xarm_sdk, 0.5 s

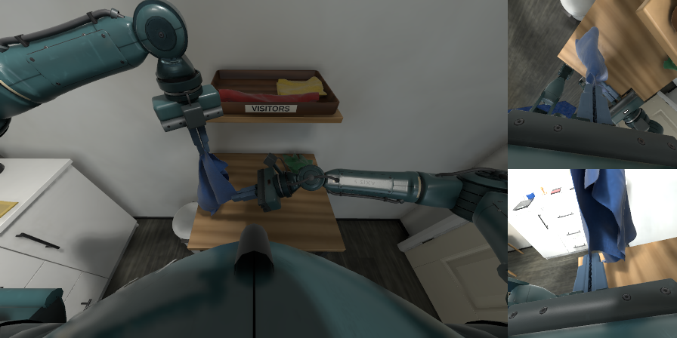R 373 49 185, 0 92 -40, 100 0 -1, 2. L 403 117 343, -1 -4 -100, 46 -89 3, 2. Base. Head 0 48. Camera 108 0 596, 67 0 -74, 0 -100 0
right.set_servo_cartesian([372.9, 49.1, 185.3, -179.1, -66.2, 89.0])
right.set_gripper_position(13)
left.set_servo_cartesian([403.0, 116.6, 343.2, 178.4, 1.6, 27.3])
left.set_gripper_position(17)
base.move(0.0, 0.0, 0.0)
head.move(0.1, 48.0)

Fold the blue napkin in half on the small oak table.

right.set_servo_cartesian([373.0, 38.3, 199.1, -179.1, -64.7, 89.1])
right.set_gripper_position(22)
left.set_servo_cartesian([400.9, 120.9, 342.7, 177.3, 2.2, 30.2])
left.set_gripper_position(25)
base.move(-0.2, -0.2, 0.0)
head.move(0.2, 47.9)
